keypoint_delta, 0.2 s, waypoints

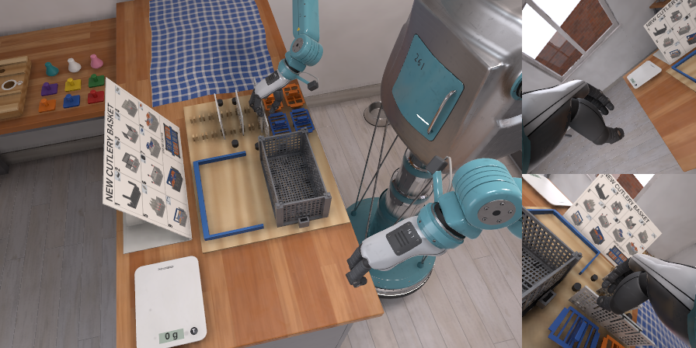R -28 897 837, -9 100 -2, -97 -9 -22, 17, tips 15 31 124, 21 63 125, 4 63 125. L 155 634 239, 0 100 0, 95 0 33, 40, tips 15 -19 124, 21 -74 125, 4 -74 125. Base. Camera 1027, -4 83 56, 100 5 0

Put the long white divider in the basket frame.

R499506499496499500505500502t500500500i500499500m500500500 L500500500496500498504500501t500500500i500500500m500500500 B500500500
